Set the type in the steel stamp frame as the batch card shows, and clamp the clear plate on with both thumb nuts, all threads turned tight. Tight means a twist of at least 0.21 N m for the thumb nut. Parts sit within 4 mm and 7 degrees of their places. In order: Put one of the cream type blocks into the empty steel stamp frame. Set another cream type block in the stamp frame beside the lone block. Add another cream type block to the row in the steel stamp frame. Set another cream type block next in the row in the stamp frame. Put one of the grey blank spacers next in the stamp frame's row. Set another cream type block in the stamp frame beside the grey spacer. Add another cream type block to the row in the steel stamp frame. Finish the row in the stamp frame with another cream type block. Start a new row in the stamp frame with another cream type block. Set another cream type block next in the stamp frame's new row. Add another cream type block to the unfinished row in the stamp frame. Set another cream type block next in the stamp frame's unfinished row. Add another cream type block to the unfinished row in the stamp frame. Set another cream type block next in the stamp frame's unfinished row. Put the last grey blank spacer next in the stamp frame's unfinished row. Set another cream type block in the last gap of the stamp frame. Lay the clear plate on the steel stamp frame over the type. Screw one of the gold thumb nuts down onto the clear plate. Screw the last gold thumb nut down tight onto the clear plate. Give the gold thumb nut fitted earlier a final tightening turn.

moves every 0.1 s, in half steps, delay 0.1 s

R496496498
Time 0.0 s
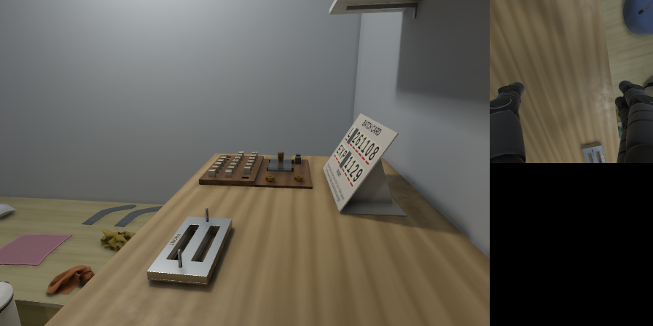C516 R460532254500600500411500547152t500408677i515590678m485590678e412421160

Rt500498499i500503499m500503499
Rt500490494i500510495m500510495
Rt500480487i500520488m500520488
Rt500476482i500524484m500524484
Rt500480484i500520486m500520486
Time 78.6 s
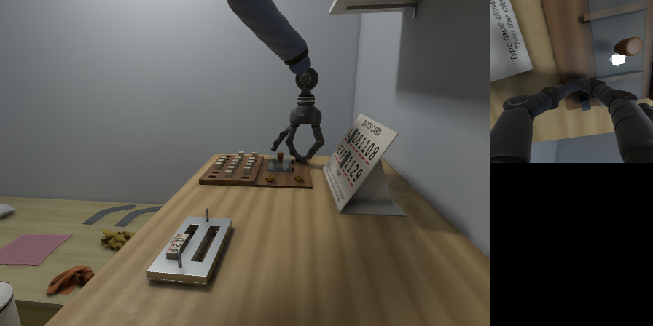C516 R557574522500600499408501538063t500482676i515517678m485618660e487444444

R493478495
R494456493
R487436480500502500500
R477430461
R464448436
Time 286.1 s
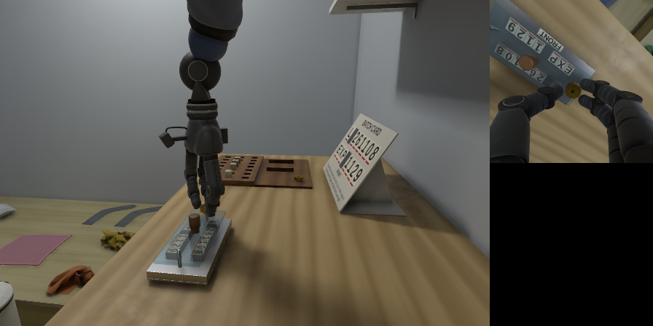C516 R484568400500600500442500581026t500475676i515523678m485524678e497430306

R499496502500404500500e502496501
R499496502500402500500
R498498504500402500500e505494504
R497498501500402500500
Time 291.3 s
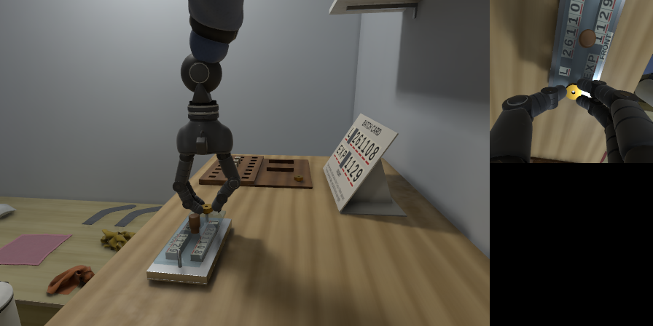C516 R484569401500600500402500518015t500481676i515518677m485519678e498428308

R496496498500598500500e497508492
R496496498500598500500e496510490
R496496498500598500500
R496496498500598500500e495512496
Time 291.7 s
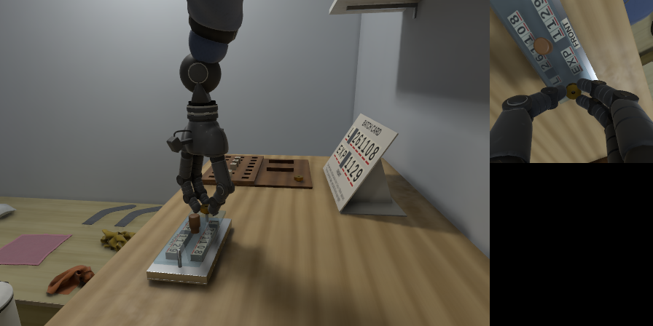C516 R484569400500600501438500578015t500481676i515518677m485519678e497430306

R496498500500600500500
R496496500500600500500e496512494
R496496500500598500500
R496498500500598500500e498508495
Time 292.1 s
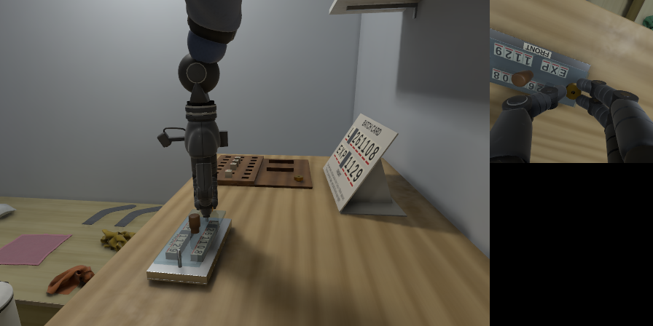C516 R483569400500600500505500600015t500481676i515518677m485519678e496432305

R496496500500598500500
R496496500500598500500e496512494
R496498500500600500500
R497496501500598500500e496514494
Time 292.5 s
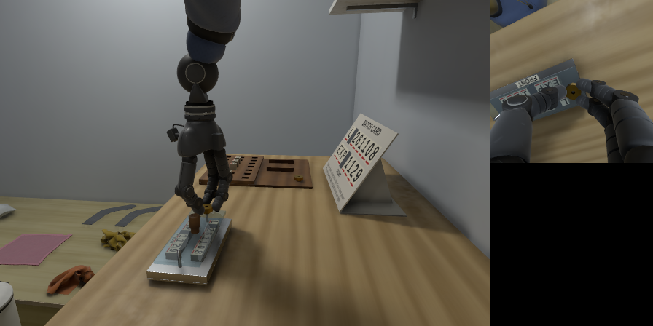C516 R483569401500600500570500572015t500481676i515518677m485519678e496434305

R497496501500590500500
R497498501500570500500
R497496501500546500500e499504497
R497496501500522500500
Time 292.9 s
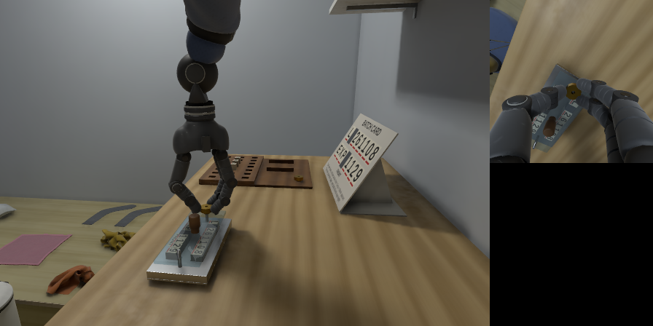C516 R483569401500600500596500527015t500481676i515518677m485519678e496435305

hold
hold
Rt500506498i500496499m500495498
R498496499500496500500t500502499i500498499m500498499
R498496499500484500500t500499500i500501500m500501500
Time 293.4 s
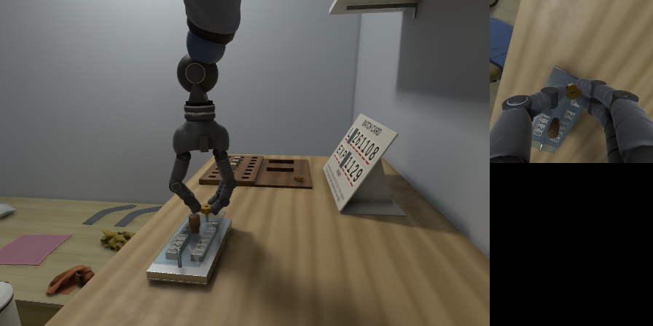C516 R483569401500600500597500526015t500480676i515518677m485519678e496435305

R497496497500468500500t500498500i500502500m500502500
R497496497500442500500t500497500i500503500m500503500e498500495
R499494497500418500500
R499494497500404500500m500502500e501492498
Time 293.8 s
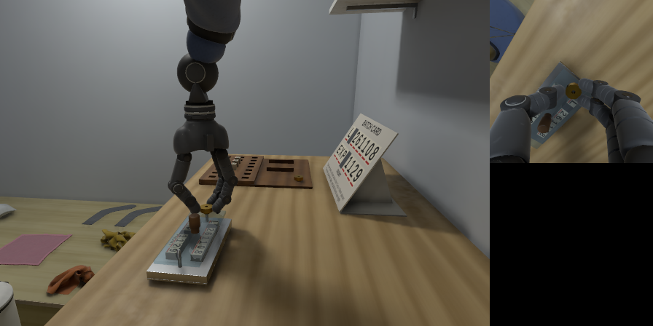C516 R483568401500600500579500561022t500477676i515521678m485522678e496434305

R499494497500402500500
R501496498501402498500e500492496
R503496499501402498500i500501500e498498499
R501498498500402500500t500499500
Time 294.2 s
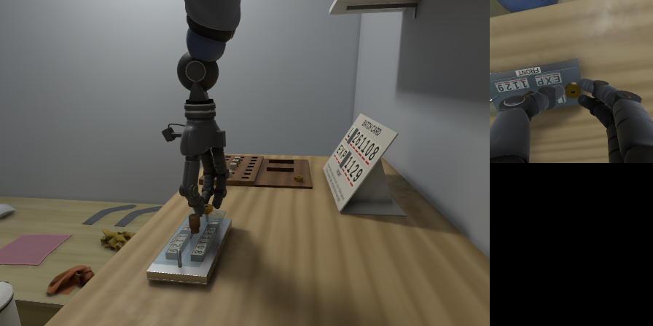C516 R483568400501600500520500598023t500477676i515522677m485523678e496432305

R500498500500402500500t500498500i500502500m500501500e502492505
R500498500500402500500
R500498500500402500500e502494501
R500498500500400500500
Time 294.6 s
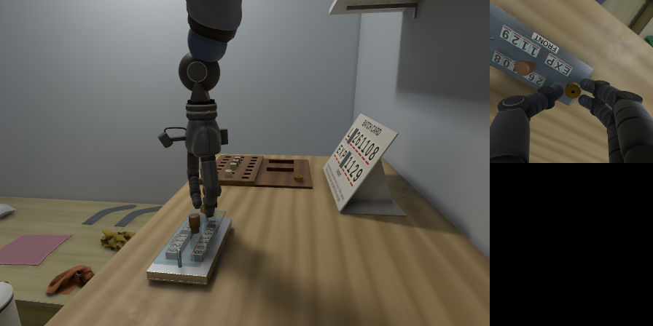C516 R484568400500600500450500587026t500475676i515523677m485524678e497430306

R499500502500402500500e502498505
R499500502500404500500
R499500502501420498500
R498500499501442498500e501496503
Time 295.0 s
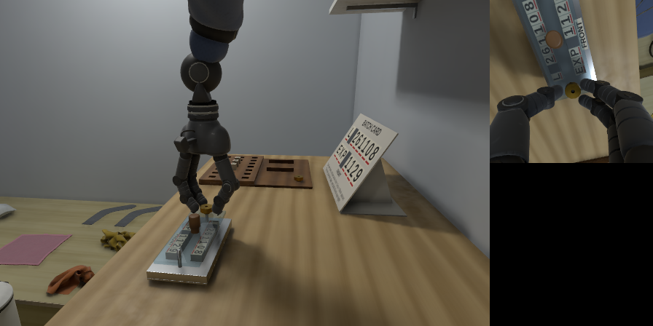C516 R484569401500600500407500537026t500475676i515523677m485524678e498428307

R497498501500468500500
R498496499500488500500
hold
hold
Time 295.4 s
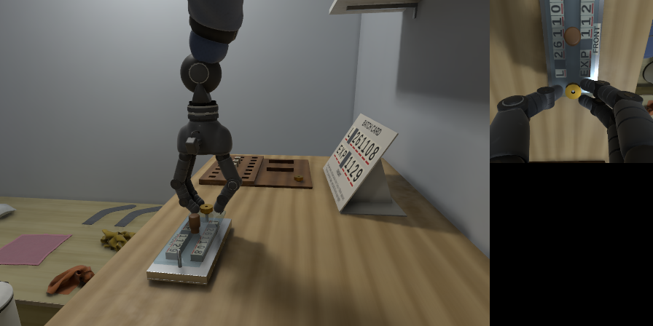C516 R484569401500600500403500523026t500475676i515523677m485524678e498429307

Rt500502500i500498500m500497500
R498498499500502500500t500504500i500496500m500495500
hold
R498498499500502500500t500503501i500496501m500495500
R498496499500504500500t500503501i500500501m500501500
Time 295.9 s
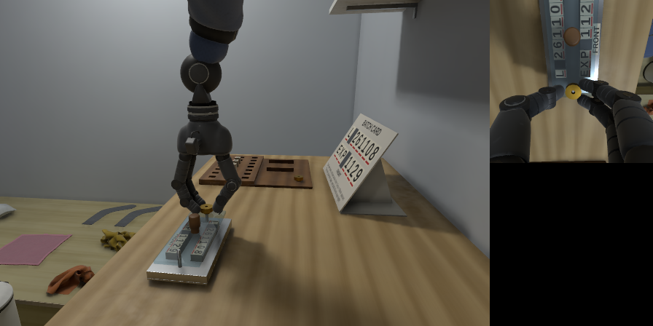C516 R484569401500600500403500524020t500478676i515521678m485521678e498429307

Rt500502499i500499499m500497499
R499498497500502500500t500505498i500496498m500495498
R498498499500504500500t500505497m500493498
R496498498500516500500m500494498
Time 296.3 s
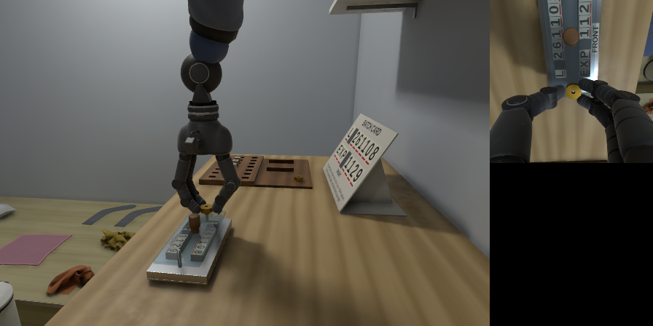C516 R484569401500600500403500526018t500480676i515520678m485521678e498429307

R497496497500532500500t500505498i500495499m500493498
R497496497500560500500e495510491
R497496497500586500500
R497496497500598500500t500506498e495510491
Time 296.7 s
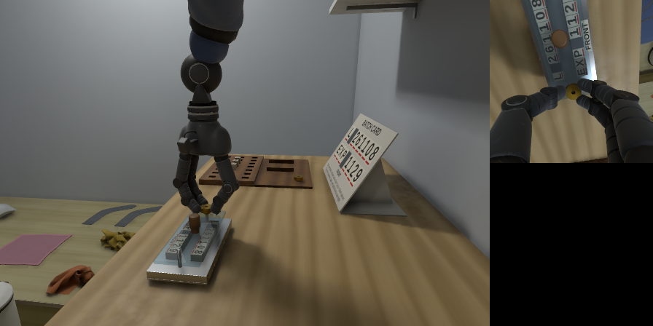C516 R484569401500600500417500555016t500480676i515518677m485519678e497430306

R497496497500598500500t500507498i500495498m500493498
R494496498500598500500e496508494
R494496498500600500500i500494498e494514493
R496496498500600500500
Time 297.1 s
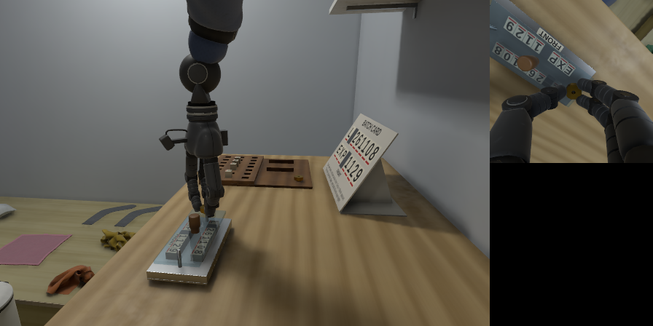C516 R484569400500600501474500597015t500481676i515518677m485519678e496431305

R496496498500598500500m500492497e496510494
R496496500500598500500
R496498500500598500500e496514498
R496496500500598500500
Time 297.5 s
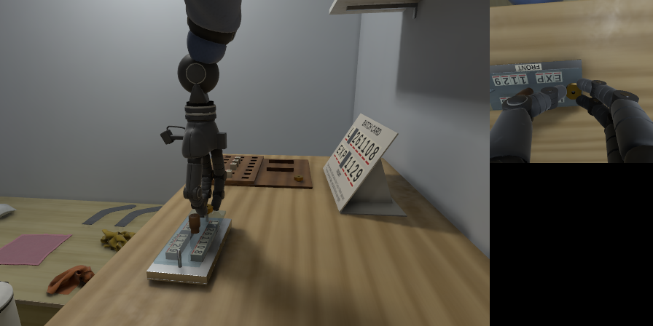C516 R483569400500600500544499590015t500481676i515518678m485519678e496433305

R496496500500600500500e497510497
R496498500500596500500e497512497
R497496501500578500500
R498496499500556500500
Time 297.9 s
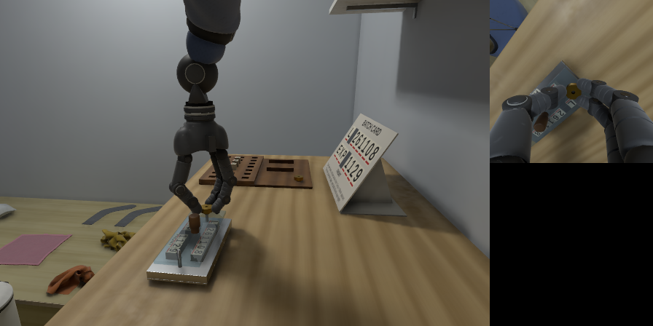C516 R483569401500600500592499540015t500481676i515518677m485519678e496435304

R498496499500530500500
hold
R496496498500502500500
hold
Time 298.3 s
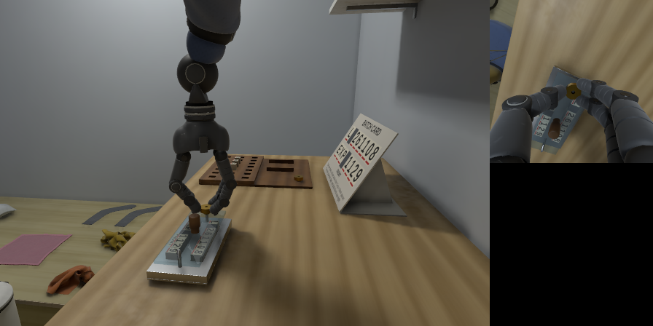C516 R483569401500600500598500522015t500481676i515518677m485518678e496435305

hold
Rt500505498i500496499m500495499
Rt500502499i500499499m500498499
Rt500499500i500501500m500501500
R498492499t500498500i500502500m500502500
R500472500t500496500i500503500m500503500e493504486
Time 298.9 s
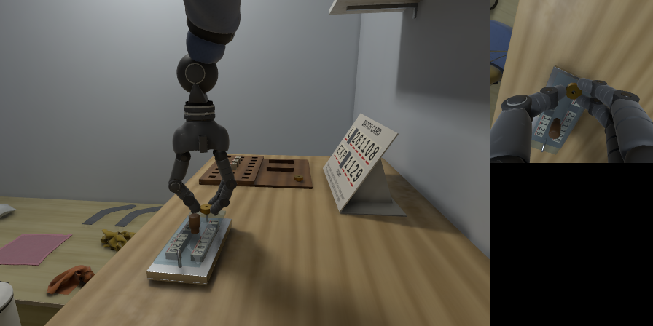C516 R483569401500600500598500522018t500479676i515520678m485520678e496435304

R504452506500496500500t500496500i500503500m500504500e496492490
R521456524500476500500i500504500e511472520
R535474542500456500500t500497500e522476541
R546486557500442500500e526486554
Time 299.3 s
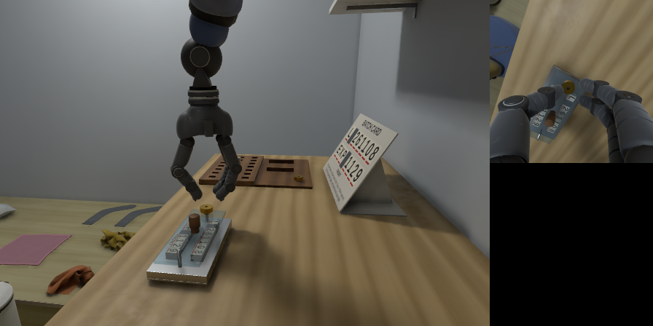C516 R487561405500600501593500538026t500475676i515524678m485524678e497431307

R555494568500428500500m500501500e529492568
R564500576500416500500t500499501i500501500e532490580
R568504582501408498500e531496588
R569504580501406498500
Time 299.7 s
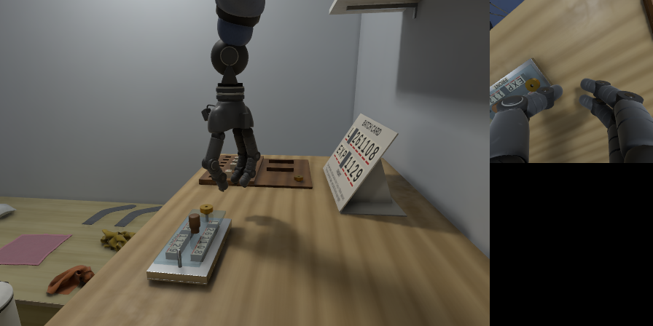C516 R500561421499600500556500583029t500474677i515525678m485525678e504429323

R567502579501408498500
R567502579501408498500
R565504578501408498500
R566504576503410499500
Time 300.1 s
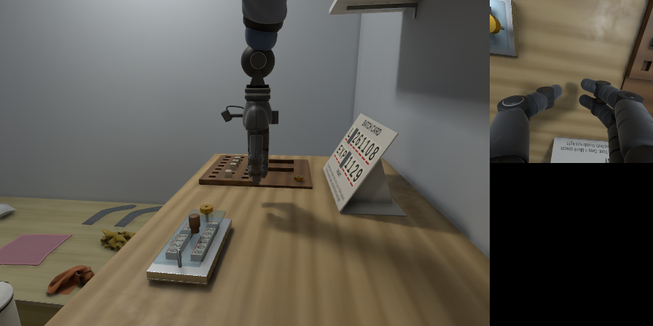C516 R515563438499600500492500600029t500473677i515525678m485525678e509427342

R564502576503410499500
R565502574502410496500
R564502576502412496500e510494593
R564504576501412498500e504492601
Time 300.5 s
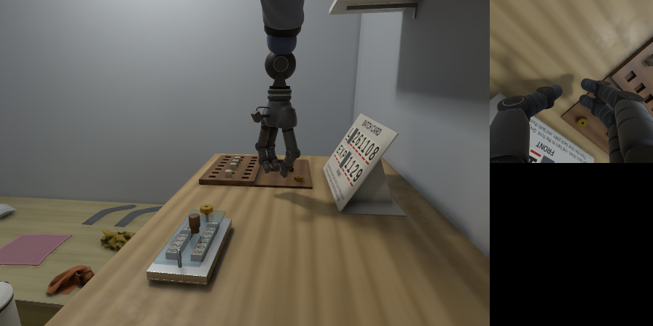C516 R529565454499600500433500574029t500473677i515525678m485525678e511427360

R564502576503412499500
R558506569501418498500
R551508560502430496500
R535514540502456496500
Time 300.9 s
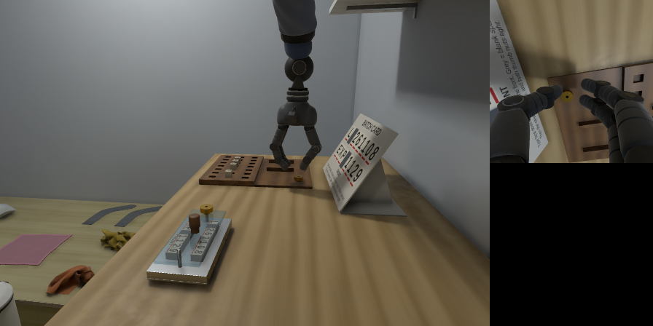C516 R543567470499600500403499525029t500473677i515525678m485525678e511426379

R520516521501480498500
R506510507
hold
hold
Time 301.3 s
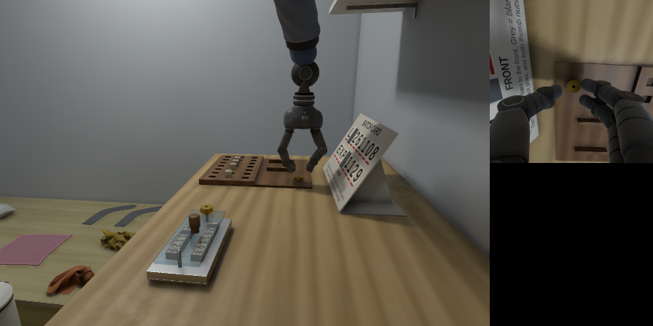C516 R546569473500600500401500516029t500473677i515525678m485525678e510427384

hold
hold
R496500500
R496512500
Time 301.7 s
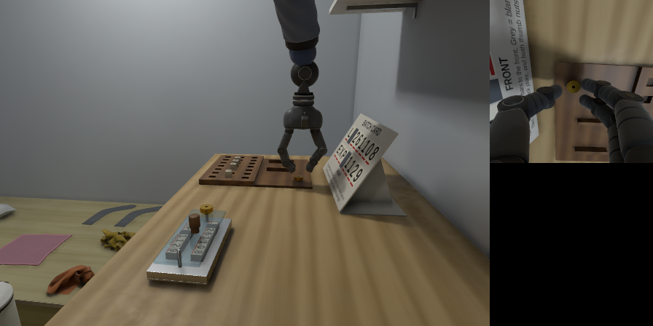C516 R545570473500600500401500516029t500473677i515525678m485525678e510427384

R497524501
R497526501
R496520498
R497512497e497506518
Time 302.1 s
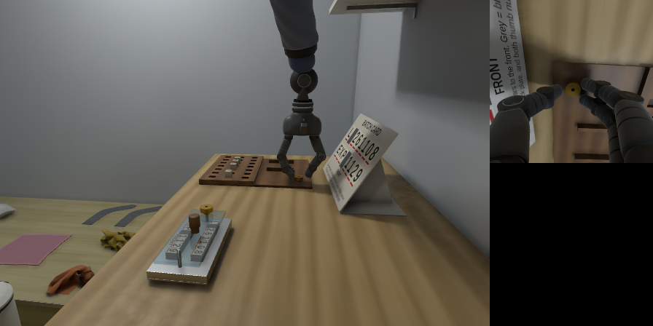C516 R545575473500600500401500516029t500473677i515525678m485525678e510429387

R499506497e497504518
Re497504514
hold
hold
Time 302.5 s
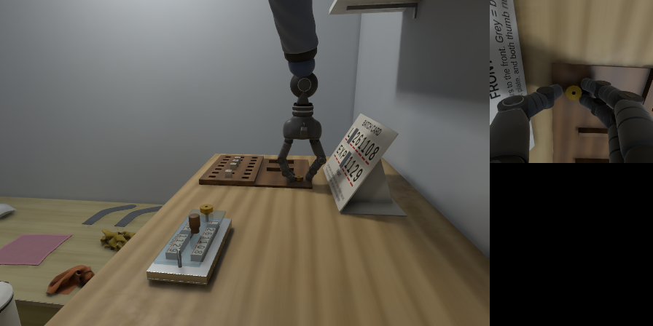C516 R545577473500600500401500516029t500473677i515525678m485525678e510429388

hold
Rt500505500i500496500m500496500
Rt500506500m500495500
Rt500506500i500496500m500495500
Rt500506500i500495500m500495500
Rt500506500m500495500
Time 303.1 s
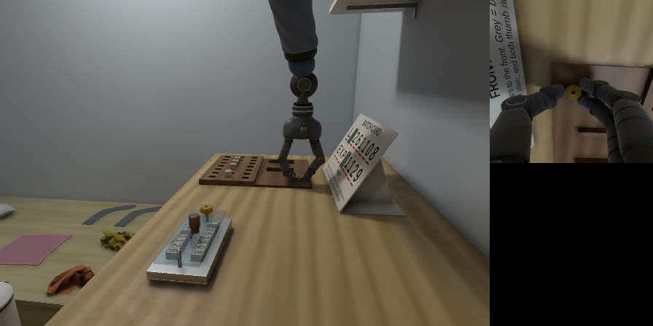C516 R545577473500600500401500516020t500479677i515521678m485521678e510429388

Rt500500499i500495500m500500499
Rt500503499i500499500m500497499
Rt500507497i500496498m500495498
Rt500511496i500495498m500493498
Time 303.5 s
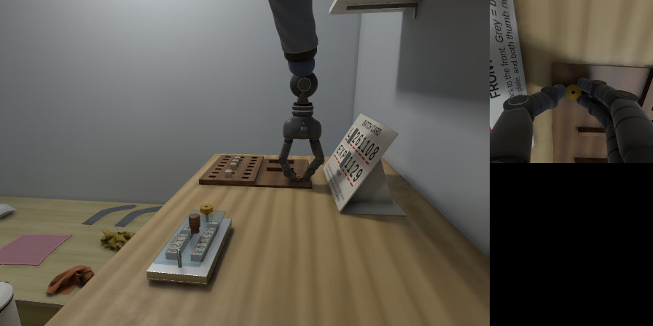C516 R545577473500600500401500516017t500480677i515519678m485520678e510429388

Rt500508497i500496498m500494498
Ri500495498
hold
hold
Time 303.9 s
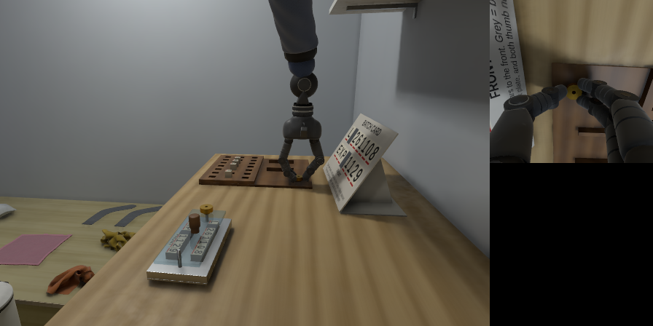C516 R545577473500600500401500516015t500482676i515519678m485520678e510429388

hold
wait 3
R496476498
R494458493500498500500
R483444474500488500500
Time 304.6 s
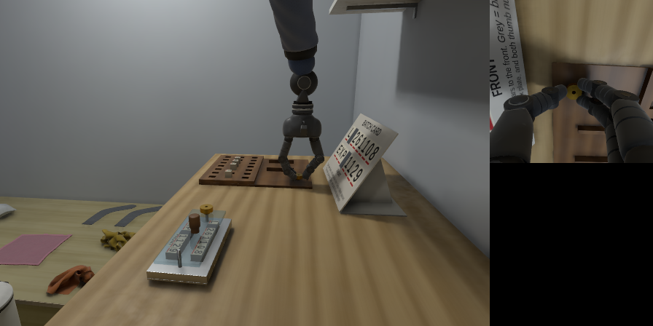C516 R545573473500600500401500516015t500482676i515519678m485520678e510428385

R468444450500472500500
R454458427500454500500t500508497i500494498m500493498
R445476411500440500500t500509497i500493498m500492498
R441488405499432502500m500491497
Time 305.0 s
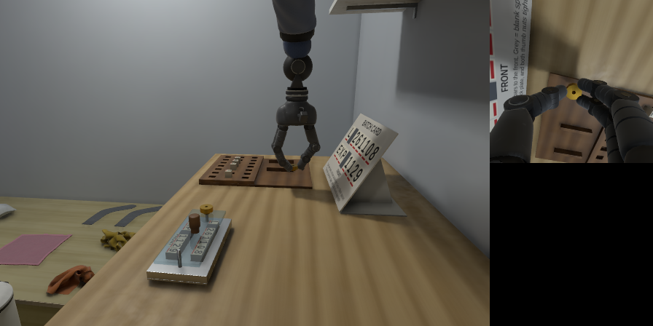C516 R537565459501600501401501485015t500482676i515519678m485520678e511426365

R440492404499430502500
R440492404499432502500
R440492402499432502500t500510496
R440490404499432502500
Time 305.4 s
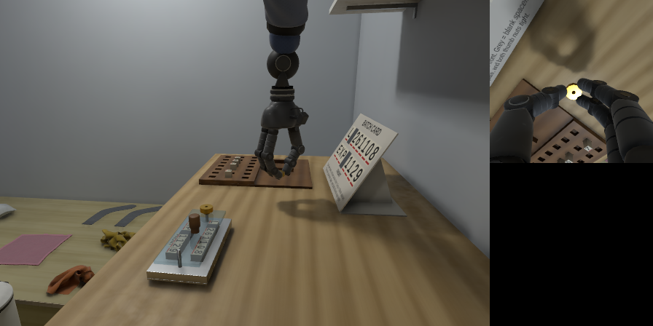C516 R525563439500600500421500439015t500482677i515519678m485519678e509428343

R440490404499432502500
R440490404499432502500
R440492404499432502500e471506406
R441492405500432500500e467508407
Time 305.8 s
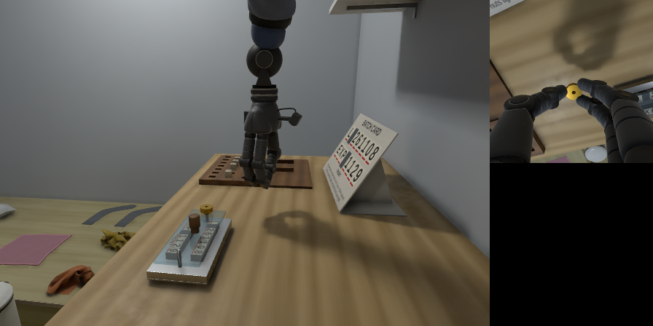C516 R512562419500600500460500408015t500482676i515519678m485519678e503428321

R441492405500432500500e463504410
R440490404499430502500e461494411
R440490404499430502500e457490414
R440492404499432502500e454488412
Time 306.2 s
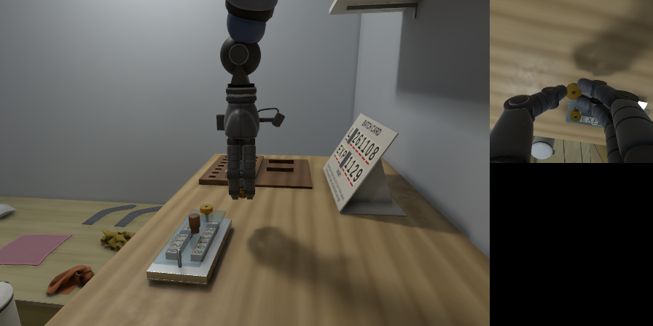C516 R500561399500600500510500400015t500482676i515519678m485519678e495428301

R441492405499432502500e450486415
R441490405500432500500e444480415
R441490407500432500500e443474417
R440490404499432502500e440472419
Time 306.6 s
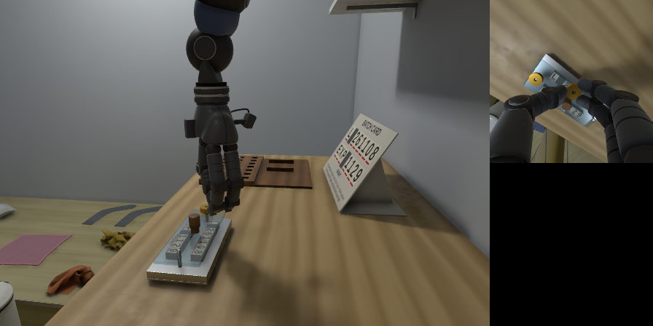C516 R488559379501600500556500417015t500482676i515519678m485519678e483423283

R441492407499432502500e437474422
R448498416500438500500e441478433
R455506430500450500500e450482447
R469518455499470502500e468496468
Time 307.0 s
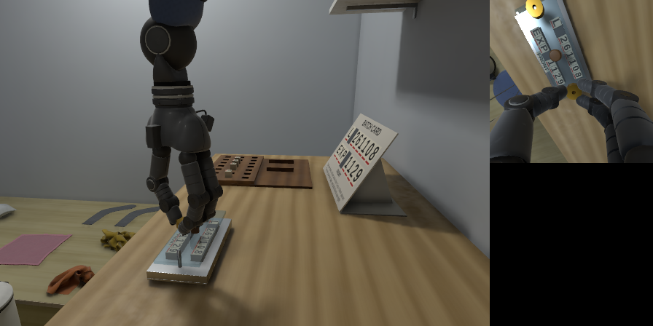C516 R476559361501600500586499450015t500482676i515519678m485519678e470418268

R485524479e489508489
R496518494499498502500e500506500
hold
hold
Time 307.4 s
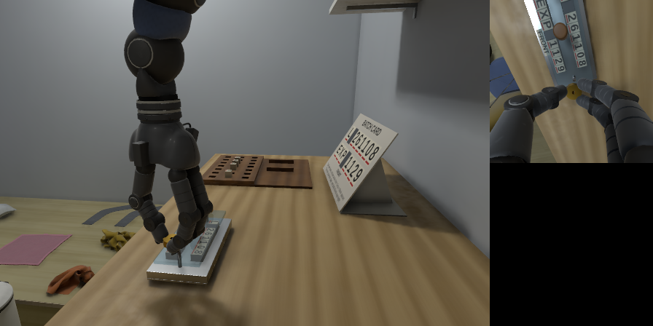C516 R475563358500600500589500454015t500482676i515519678m485519678e468418266

hold
hold
hold
R498498504
R500500504
